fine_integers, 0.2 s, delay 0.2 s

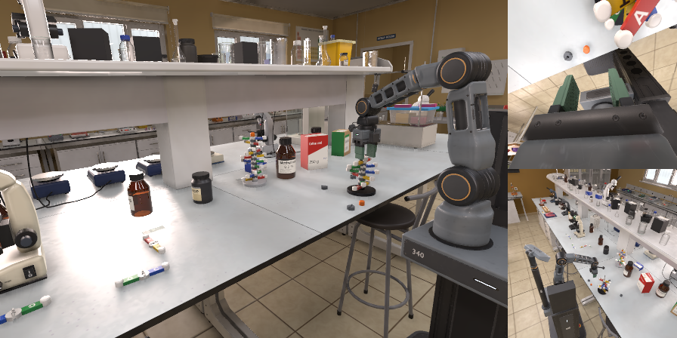R 30 -377 1103, -1 -2 -100, -100 9 1, 50. Base. Camera 971 379 1369, -48 -84 -26, -86 50 -5
2975,-37688,110309,21106,-23001,94,4964,0,0,0

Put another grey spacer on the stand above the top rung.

6596,-35907,106775,27813,-16954,-3694,4963,0,0,0
